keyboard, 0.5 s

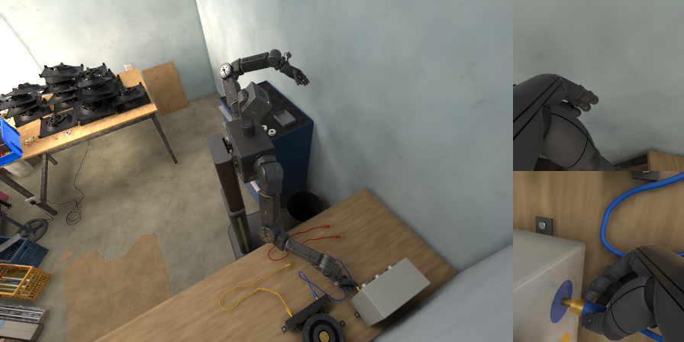R 355 1244 305, 95 25 -20, -28 95 -15, 9, tips 10 26 105, 20 47 105, 4 49 106, -9 36 47, -18 36 43. L 194 736 1217, 47 54 -70, -63 -36 -69, 81, tips 13 10 103, 18 -89 104, 3 -89 105, -11 -90 102, -24 -88 86. Base. Camera 1296, -6 77 64, 100 8 0

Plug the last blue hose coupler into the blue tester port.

R> d6 r2 s12 x9 thumb 3 16 -13 index -2 -10 -7 middle -1 -11 -8 ring 0 0 1 L> a1 w1
